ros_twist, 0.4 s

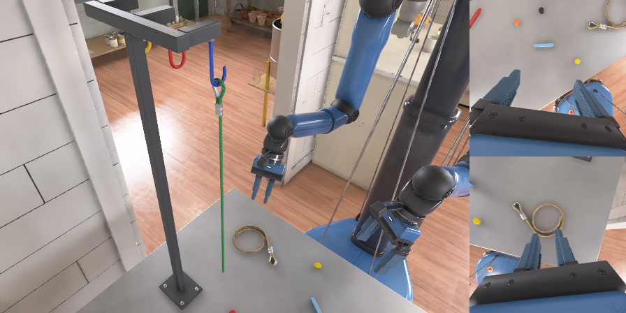R 517 -258 148, 45 10 -89, 42 -90 11, 28. L 516 87 203, 36 -17 -92, -68 -72 -13, 94. Camera 1084 134 882, -57 -51 -64, -67 74 1

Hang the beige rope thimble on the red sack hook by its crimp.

right_twist: {linear: {x: 0.036, y: 0.135, z: -0.105}, angular: {x: 0.15, y: 0.10, z: 0.61}}
right_gripper: {position: 0.028}
left_twist: {linear: {x: 0.000, y: 0.000, z: -0.001}, angular: {x: 0.00, y: 0.00, z: 0.00}}
left_gripper: {position: 0.094}
